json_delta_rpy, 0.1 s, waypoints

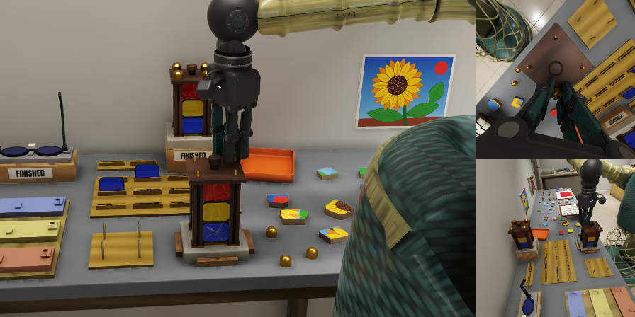R 584 195 977, 0 -1 -100, 89 45 0, 16. Base. Camera -481 383 1426, 90 -17 -40, -17 -98 3

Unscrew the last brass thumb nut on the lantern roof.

{"arm": {"position": {"x": -0.3, "y": 1.7, "z": -1.1}, "rotation": {"roll": 0.6, "pitch": 0.1, "yaw": 49.3}, "grip": 0.07}, "base": {"forward": 0.7, "left": 0.0, "turn_left": 0.0}}
